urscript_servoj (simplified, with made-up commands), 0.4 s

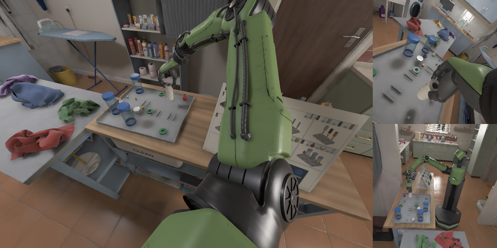R joints -40 131 71 44 108, 568 -446 155, 0 0 -100, 85 52 0, 30, tips 15 25 124, 24 69 125, 6 70 125, -10 42 56. Torso joints 581. Base. Head -49 48. Camera 102 -59 514, 44 -50 -75, -75 -66 0
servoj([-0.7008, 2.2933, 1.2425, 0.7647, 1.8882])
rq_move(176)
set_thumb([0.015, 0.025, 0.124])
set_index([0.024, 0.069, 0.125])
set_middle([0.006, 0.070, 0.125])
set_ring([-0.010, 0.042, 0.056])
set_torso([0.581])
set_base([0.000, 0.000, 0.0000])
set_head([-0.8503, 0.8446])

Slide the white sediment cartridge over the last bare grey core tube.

servoj([-0.6997, 2.2902, 1.2431, 0.7639, 1.8861])
rq_move(214)
set_thumb([0.016, 0.042, 0.119])
set_index([0.023, 0.062, 0.123])
set_middle([0.006, 0.061, 0.122])
set_ring([-0.010, 0.041, 0.057])
set_base([0.000, 0.000, -0.1204])
set_head([-0.8491, 0.8446])
